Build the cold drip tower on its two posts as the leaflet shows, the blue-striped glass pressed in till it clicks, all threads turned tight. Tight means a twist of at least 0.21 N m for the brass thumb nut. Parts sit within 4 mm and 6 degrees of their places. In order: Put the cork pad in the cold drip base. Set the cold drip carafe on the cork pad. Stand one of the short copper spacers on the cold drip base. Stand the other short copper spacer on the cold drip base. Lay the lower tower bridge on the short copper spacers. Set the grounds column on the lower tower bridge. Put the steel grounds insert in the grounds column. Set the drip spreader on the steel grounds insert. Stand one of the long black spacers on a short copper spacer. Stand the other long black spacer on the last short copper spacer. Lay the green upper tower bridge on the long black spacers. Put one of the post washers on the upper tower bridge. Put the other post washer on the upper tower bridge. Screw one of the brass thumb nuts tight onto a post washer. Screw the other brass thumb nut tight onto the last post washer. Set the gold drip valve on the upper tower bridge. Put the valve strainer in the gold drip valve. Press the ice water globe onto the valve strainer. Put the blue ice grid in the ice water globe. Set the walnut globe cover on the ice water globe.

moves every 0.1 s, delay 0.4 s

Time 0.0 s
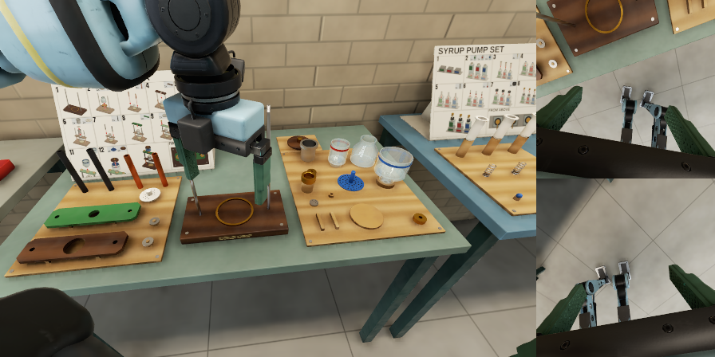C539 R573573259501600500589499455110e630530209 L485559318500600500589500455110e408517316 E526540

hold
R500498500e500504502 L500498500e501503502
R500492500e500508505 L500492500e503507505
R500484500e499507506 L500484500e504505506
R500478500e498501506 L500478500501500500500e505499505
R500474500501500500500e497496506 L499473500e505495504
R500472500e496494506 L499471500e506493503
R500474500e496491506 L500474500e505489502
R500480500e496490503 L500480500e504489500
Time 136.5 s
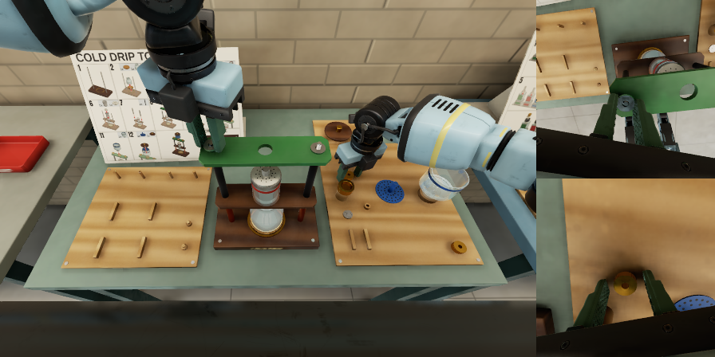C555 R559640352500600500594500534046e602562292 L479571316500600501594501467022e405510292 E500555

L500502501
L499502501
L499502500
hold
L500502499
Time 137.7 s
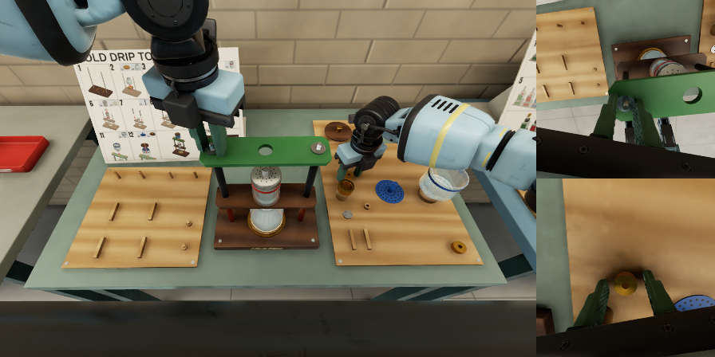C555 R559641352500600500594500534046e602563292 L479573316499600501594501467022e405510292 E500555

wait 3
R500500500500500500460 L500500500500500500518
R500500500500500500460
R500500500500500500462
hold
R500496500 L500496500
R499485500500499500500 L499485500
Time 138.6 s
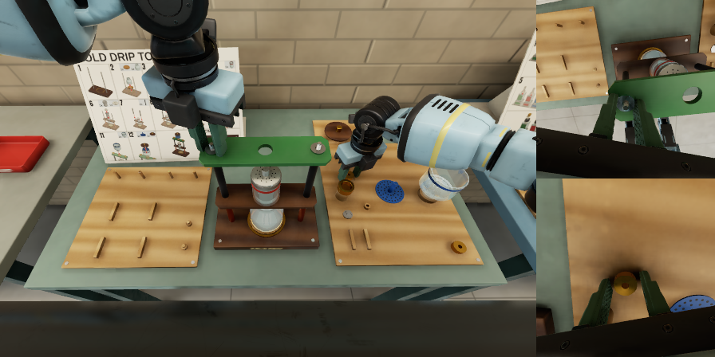C555 R559640352500600500594500534027e602562292 L479573316499600501594501467037e405510292 E500555

R497471499500497500500 L492475499
R494460495500495500500 L478470497
R490454491499493499500 L464474496
R486452489499491499500 L454485494e463499476
R484453487500491500500 L448497493e458505472
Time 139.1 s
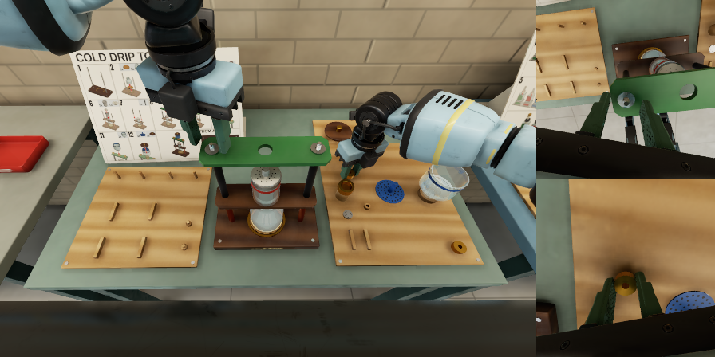C555 R558634351500600501593500536027e603559292 L477567316499600501594501467040e404508290 E500555

R484455486500492500500 L447506494e459512472
R483455486500492500500 L448511494e462517472
R482455484499491500500 L449514495e465519471
R481456483499491500500 L449516495e467520469
R481456483500491500500 L451516496
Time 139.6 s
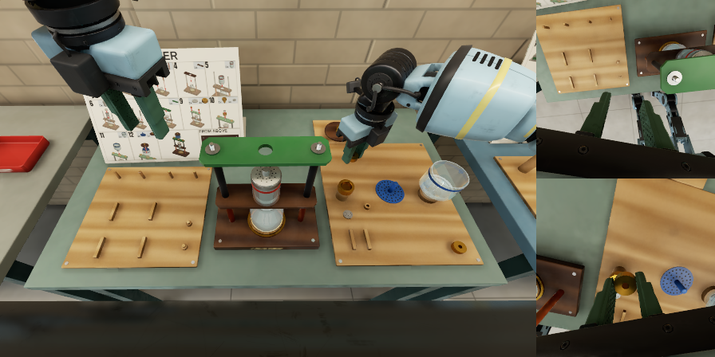C555 R550606345501600501586499551027e606548293 L450561313500600501594500467040e384510277 E500555

R481457482500491500500 L457515496
R481459480499492500500 L468512497
R479459478499492500500 L480507498
R477462476500491500500 L491503499
R475466475500491500500
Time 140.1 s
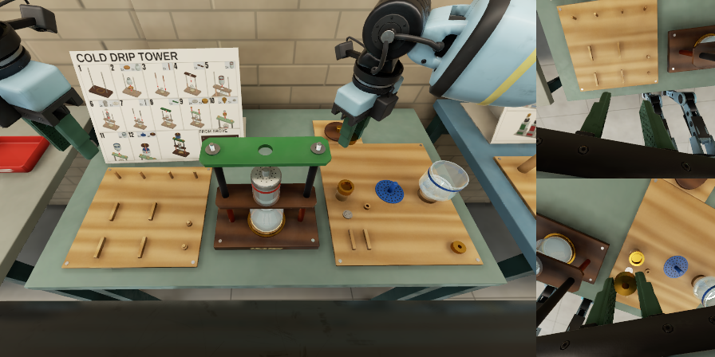C555 R541585336501600501577499564027e605537294 L426569311500600501594500467040e367521261 E500555

R473470475500492500500e483480505
R474476478500493500500
R480483483499495500500
R487490489499497500500
R494495496
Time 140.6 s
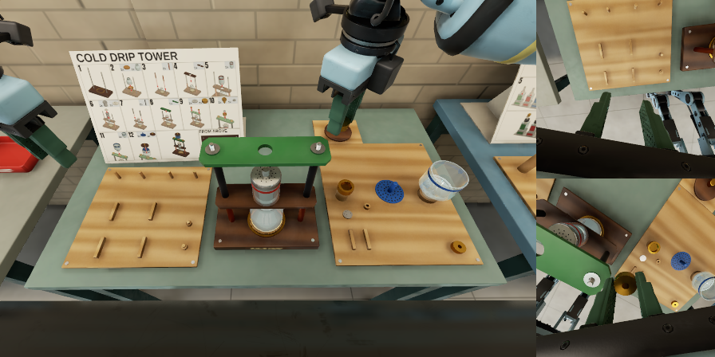C555 R527565323501600501566499575027e597527297 L420571311500600500594501467040e364523257 E500555

hold
L500500500
hold
R500501500
R500503500
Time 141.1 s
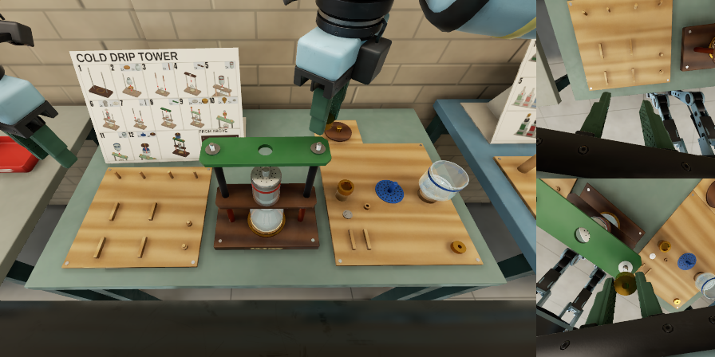C555 R521560318501600500562499578027e592523298 L421571311499600500594501467040e364523257 E500555

R501505500
R501505499
R500505499
R500505500
R500505500501499501500
R500505500
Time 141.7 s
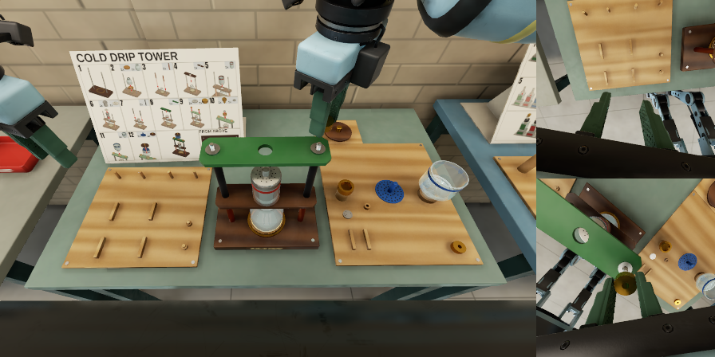C555 R521562318501600500562499578027e593524298 L420571311499600500594501467040e364523257 E500555

R501505499
R501505499
R500505500
R500505500
R500504500
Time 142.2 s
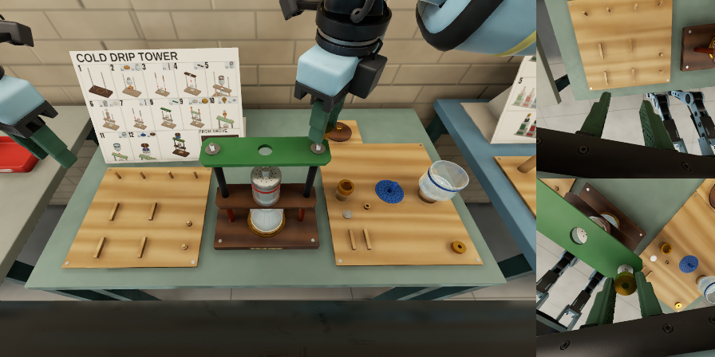C555 R522565318500600501562499579027e594526298 L420571311499600500594501467040e364523257 E500555

R500504500
R500505500
R500505500
R500505500
R500505499
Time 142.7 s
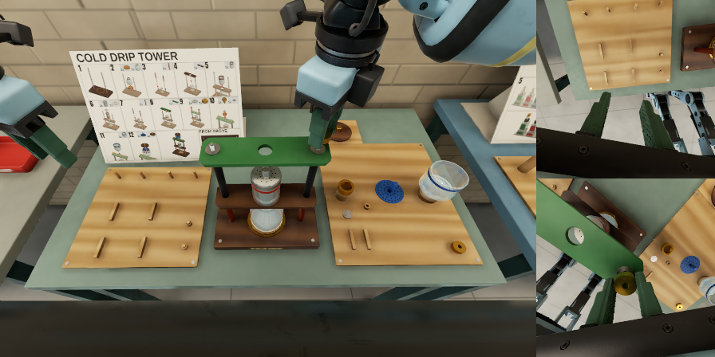C555 R522567318500600501562499579027e594527298 L420571311499600500594501467040e364523257 E500555

R500505499
R500505500
R500505500
hold
R500500500
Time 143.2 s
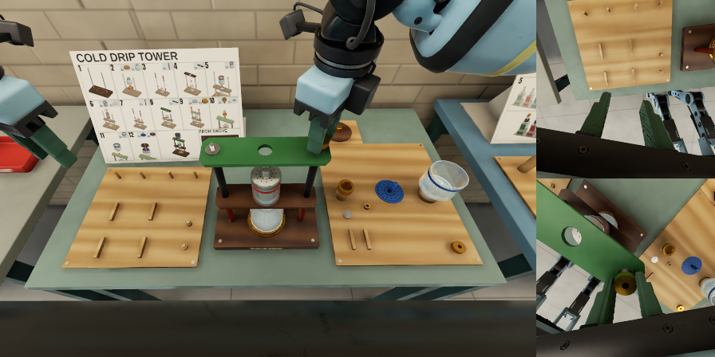C555 R522570318500600501562499579027e595529298 L420571311499600500594501467040e364523257 E500555

hold
hold
hold
hold
R500500500500523500500
R500500500500547500500
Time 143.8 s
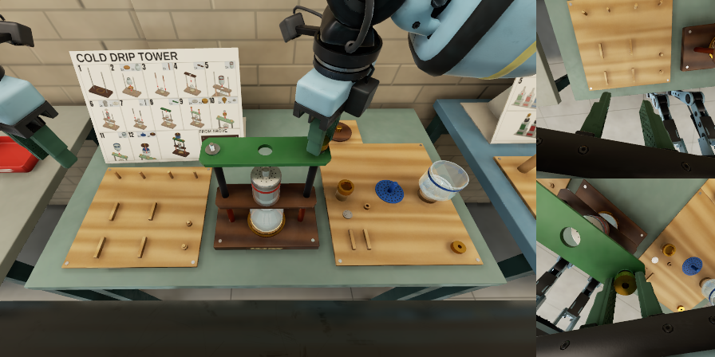C555 R522570318500600501562499579027e595529298 L420571311499600500594501467040e364523257 E500555

R500500500499555501500
R500500500499555501500e502493498
R500500500499555501500
R500500500500555501500
R500500500500555501500
R501500500499555501500e502493498
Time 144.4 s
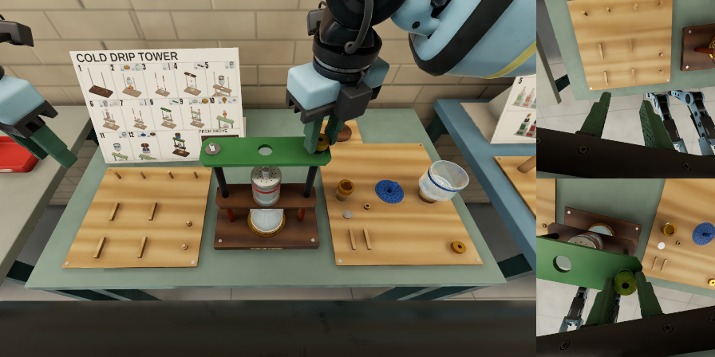C555 R522570318500600501597500525027e595527298 L421571311500600501594501467040e364523257 E500555

R501500500500555501500
R501501500500556501500
R501501500500556501500
R501501500500555500500e500491498
R501501500499555500500
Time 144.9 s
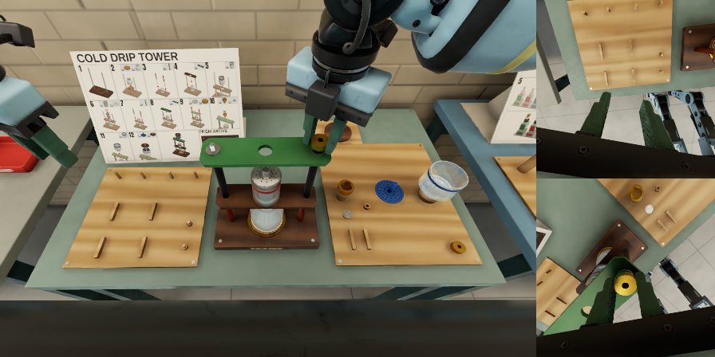C555 R521570318500600501570501429027e595524297 L421571311499600500594501467040e364523257 E500555

R501501500499555500500
R501501499499555500500e501490496
R501501499499556501500
R501501499499555501500
R501501499499555500500
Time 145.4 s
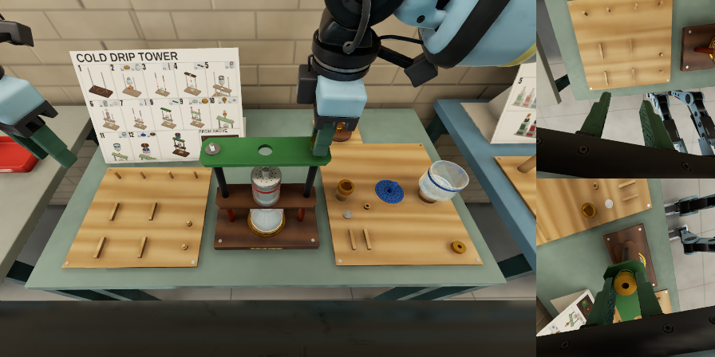C555 R521570318500600501473501404027e595520296 L421571311500600501594501467040e364523257 E500555

R501501499499555500500
R501501499499555501500e498490497
R501501499499555501500
R500501499499555501500
R500501499499556501500
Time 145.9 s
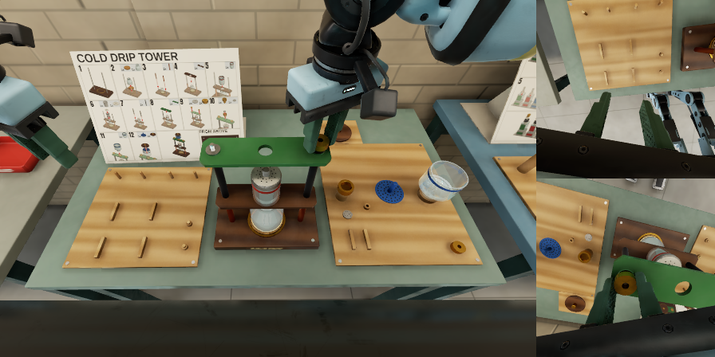C555 R521571318500600502403500475027e595516295 L420571311500600500594501467040e364523257 E500555

R500501499499556501500
R500501499500555500500e497487496
R500501499500552500500
R500501499499539500500
R500501499499526501500
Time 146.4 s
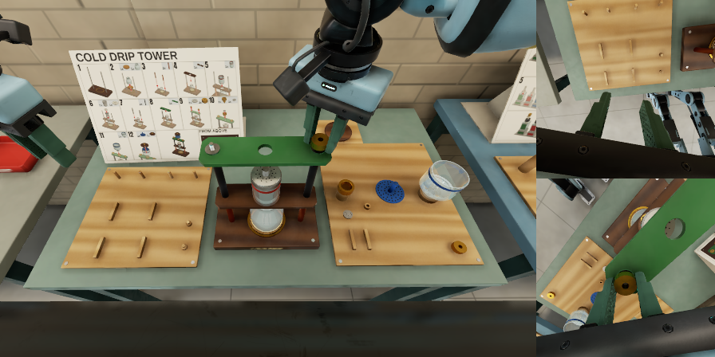C555 R521570318499600501430499572027e594510293 L420571310499600501594501467040e364523257 E500555

R500501499500519501500
R500501499500517500500e497492497
R499501498499517500500e487469488
R499502498499517500500e475447477
R499502499500518499500e464441471
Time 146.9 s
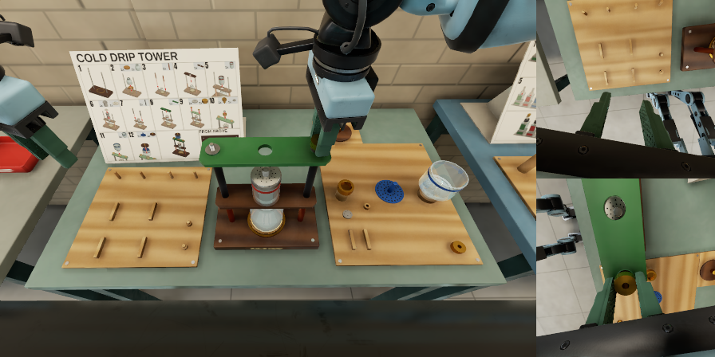C555 R522570318499600502497498600027e594506292 L420571311499600500594501467040e364523257 E500555

R500502499500520499500e459450470
R500501500500514499500e470469479
hold
hold
R500501500500500500500
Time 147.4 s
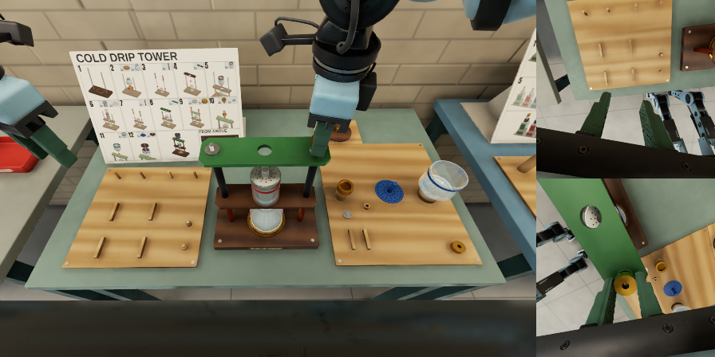C555 R521571318499600501531499595026e580483280 L420571311499600500594501467040e364524257 E500555

R500501500500500500512
hold
hold
hold
R500500500500498500500
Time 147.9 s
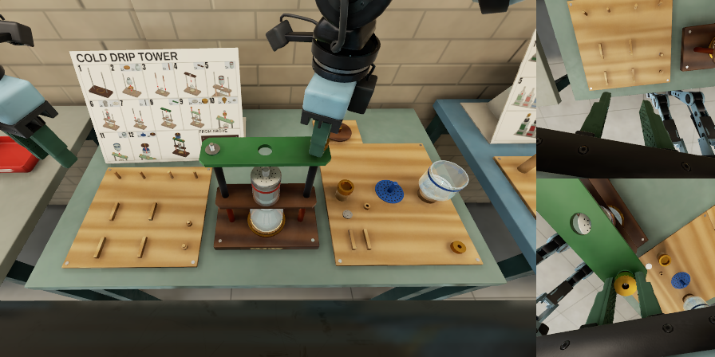C555 R521570318500600501539499592027e577480278 L420571311499600501594501467040e364523257 E500555

R500500499500481500500e512511508
R499500499500459500500e530531521
R500500501501448500500e532539524
R502500502501445500500
R501500500500445499500
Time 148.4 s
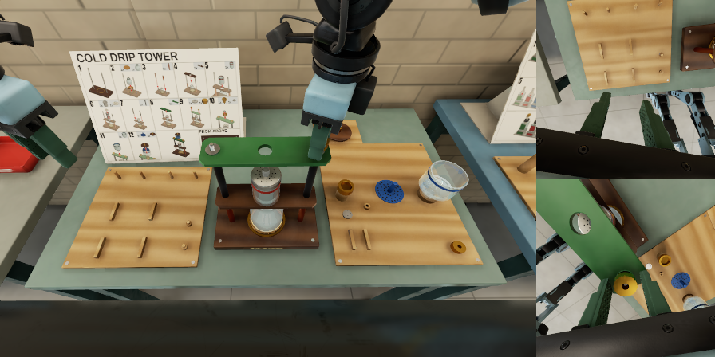C555 R522571318500600501535499594038e579482279 L420571311500600501594501467040e364523257 E500555

R499500499500445499500
R499500500501445500500
R500500500501445500500
R500500500500445499500e504512505
R500500500500445499500
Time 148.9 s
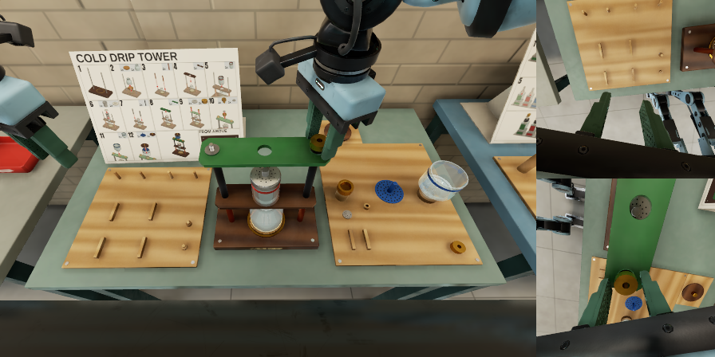C555 R522571318500600501441499581038e590497288 L420571311500600500594501467040e364523257 E500555

R499500500500445500500
R500500500500445500500e504511504
R501501500501445500500
R500500500501445500500
R500500500500445499500e502510504
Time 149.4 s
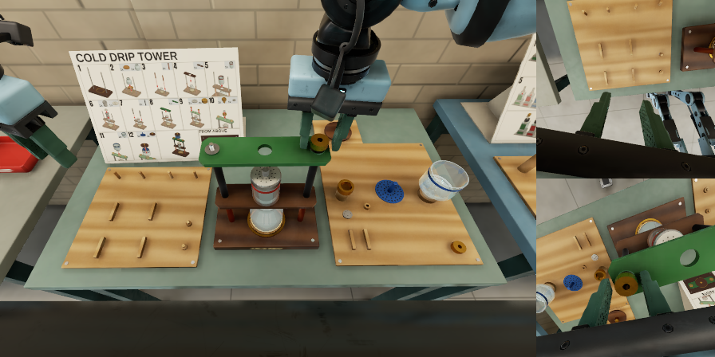C555 R521570318500600501402500479038e593505291 L421571311500600501594501467040e364523257 E500555

R499500500500445499500
R499500500501445500500
R500501500500445500500e502510503
R501500500500445499500
R500500500501445500500
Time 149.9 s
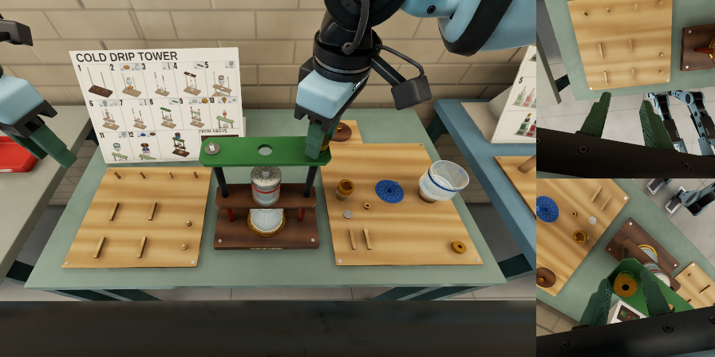C555 R522571318500600501459501409038e594511293 L420571311500600501594501467040e364523257 E500555

R500500500501445500500e502509502
R500500500500445499500
R500500500500444499500
R500500500501444500500e501508502
R500500500501445500500
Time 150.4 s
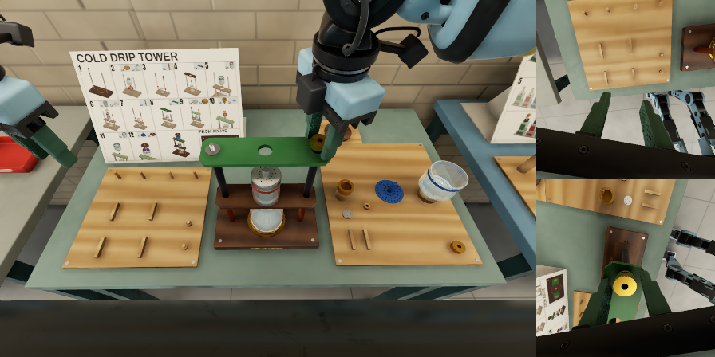C555 R522571318499600502559502419038e595516295 L421571311500600500594501467040e364524257 E500555

R500500500500445499500e499506502
R500501500500445499500
R500500500501445499500
R500500500501445500500e501506501
R500500500500446500500
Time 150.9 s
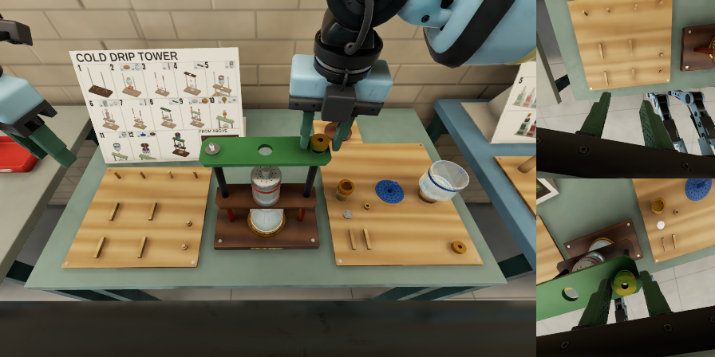C555 R521570318499600502599501511038e595520296 L420571311499600501594501467040e364523257 E500555

R500500500500463499500
hold
R500500500500498500500
hold
R500500500500500500462
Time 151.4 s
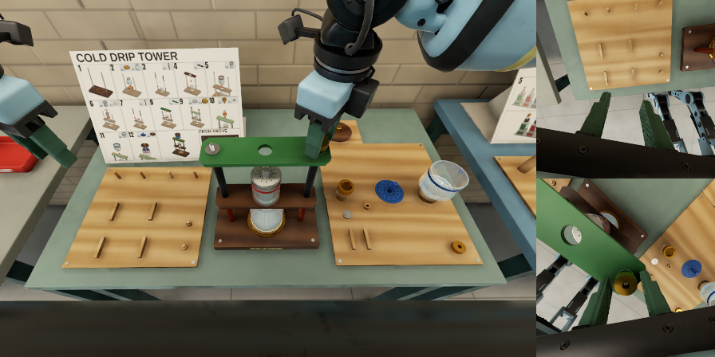C555 R522571318499600501544499590038e595524297 L420571311499600501594501467040e364523257 E500555

hold
hold
hold
R500500500500502500500
R500500500500519500500
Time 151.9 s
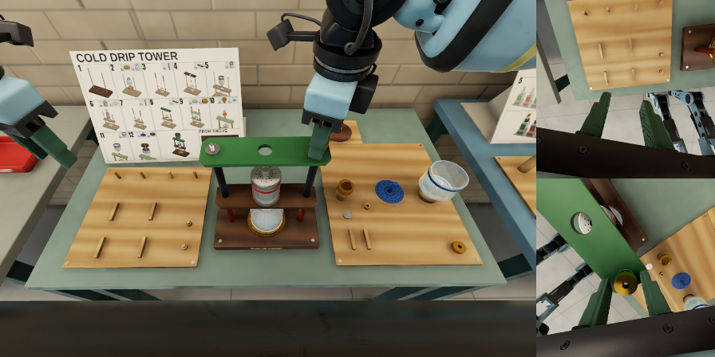C555 R521571318500600501539499592029e595524297 L420571311499600500594501467040e364523257 E500555

R500500500500541500500e501492498
R500500500500552501500
R500500500500555501500
R500500500499555501500
R500500500499555501500e500492499
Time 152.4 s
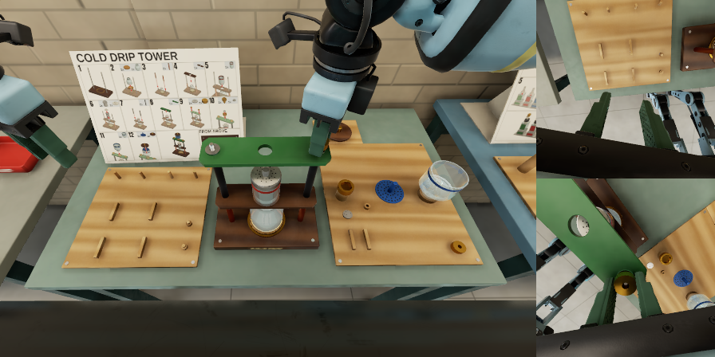C555 R522571318500600501557499582026e595523297 L420571311499600500594501467040e364523257 E500555

R500500500499555501500
R500500500500556501500e500490497
R500500500500556501500
R501501500500555501500
R501501500500555501500e500491497
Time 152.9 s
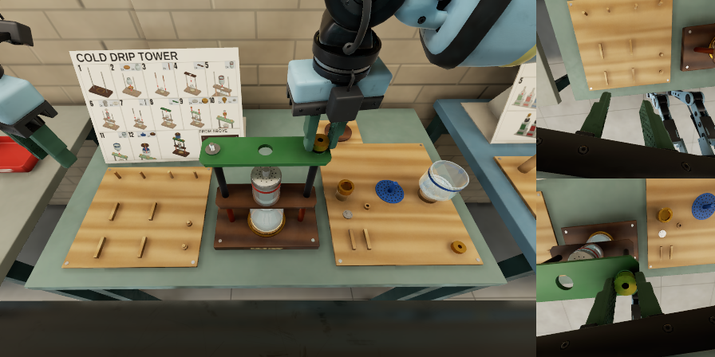C555 R521571318500600501600500493026e595519296 L420571311500600501594501467040e364523257 E500555

R501501500499555500500
R501501500499555500500
R501501500500555500500e500489496
R501501500500556500500
R501501499499556501500
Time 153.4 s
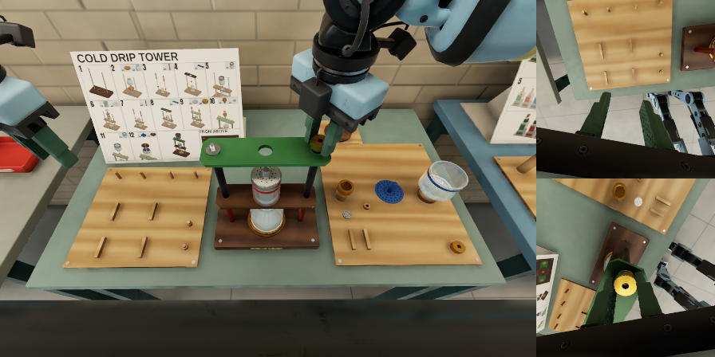C555 R521571318500600502544502410026e595515295 L421572311500600500594501467040e364523257 E500555

R501501499499555501500e498489496
R501501499499555500500
R501501499499555500500
R501501499499555501500e498488495
R501501499499555501500
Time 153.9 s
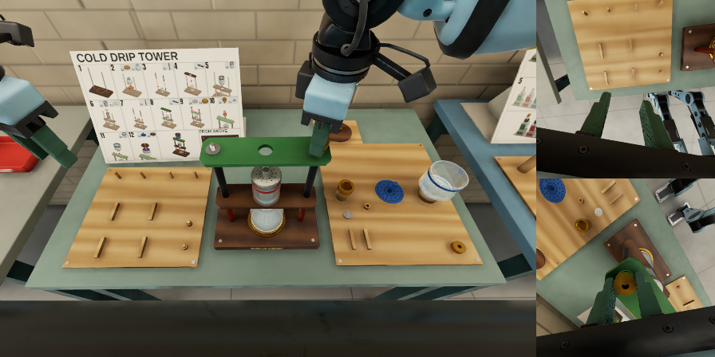C555 R521571318499600502435501424026e594509293 L421571311499600500594501467040e364523257 E500555

R501501499499555501500
R500501499499556501500
R500501499499556501500e494485494
R500501499499555501500
R500501499499555501500
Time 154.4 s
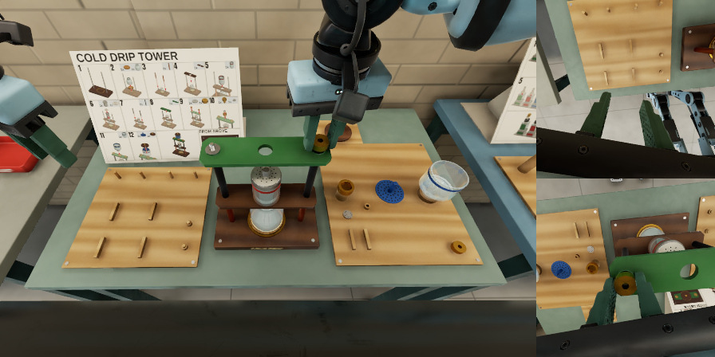C555 R522571318500600502400500507026e592502290 L421571311500600500594501467040e364523257 E500555

R500501499500555501500
R500501499500554500500e491484492
R500501499499543500500
R500501499499529500500
R500501499500516500500
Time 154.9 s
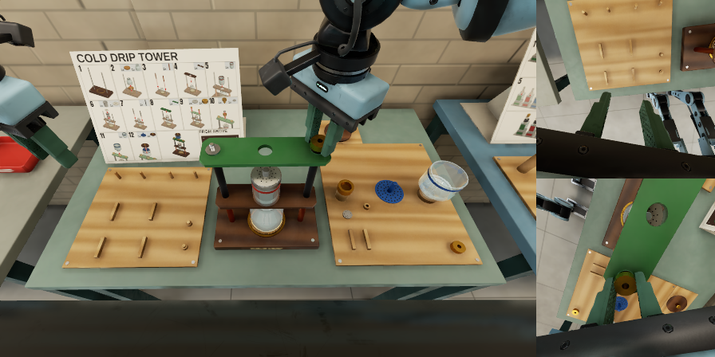C555 R522571318500600502457498590026e589495287 L420571311499600500594501467040e364523257 E500555

hold
hold
R500500500500500500500
hold
hold
